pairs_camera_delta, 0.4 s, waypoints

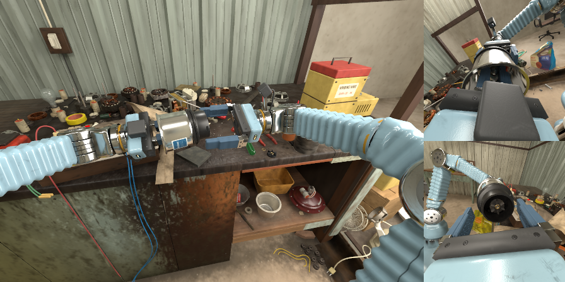R -11 -34 450, -98 11 -14, -18 -78 61, 94. L -69 -29 440, 97 -17 17, 22 91 -34, 21. Camera 416, 0 -82 -57

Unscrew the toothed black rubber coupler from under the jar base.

R: position x=+0 y=+0 z=+0 rotation rx=+0.1 ry=-0.4 rz=+0.1 | L: position x=+0 y=+0 z=+0 rotation rx=-0.9 ry=+2.7 rz=+6.7 grip=-9
